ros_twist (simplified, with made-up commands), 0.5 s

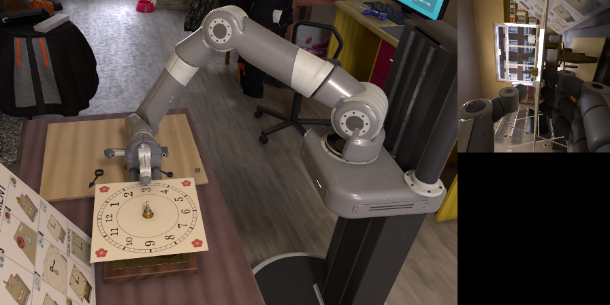R 580 18 942, -3 100 4, 0 4 -100, 20, tips 0 -22 176, 30 21 178, 0 21 178, -30 21 178. Base. Camera 568 834 1640, -18 -79 -59, -98 17 7

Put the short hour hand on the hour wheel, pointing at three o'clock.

twist: {linear: {x: 0.003, y: -0.095, z: 0.027}, angular: {x: 0.00, y: 0.00, z: 0.00}}
gripper: {position: 0.019}
thumb: {thumb_x: 0.000, thumb_y: 0.000, thumb_z: 0.000}
index: {index_x: 0.000, index_y: 0.000, index_z: 0.000}
middle: {middle_x: 0.000, middle_y: 0.000, middle_z: 0.000}
ring: {ring_x: 0.000, ring_y: 0.000, ring_z: 0.000}
cmd_vel: {linear: {x: 0.000, y: 0.000}, angular: {z: 0.000}}
